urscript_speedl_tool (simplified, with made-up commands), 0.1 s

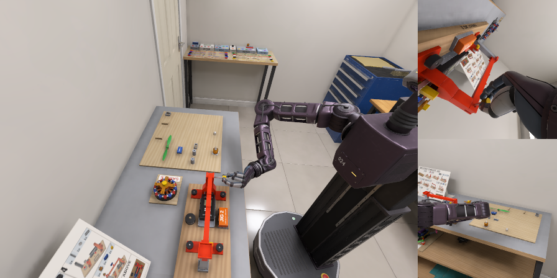R 89 613 461, -100 -4 8, -7 -9 -99, 6, tips 12 29 104, 19 45 105, 4 50 105, -8 37 47, -19 35 42. Base. Camera 1614, 3 66 75, 100 -4 0

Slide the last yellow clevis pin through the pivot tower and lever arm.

speedl(in_tool([0.001, -0.004, -0.002, 0.00, 0.00, 0.00]), a=5)
rq_move(255)
set_thumb([0.000, 0.000, 0.000])
set_index([0.000, 0.000, 0.000])
set_middle([0.000, 0.000, 0.000])
set_ring([0.000, 0.000, 0.000])
set_little([0.000, 0.000, 0.000])
set_base([0.000, 0.000, 0.00])
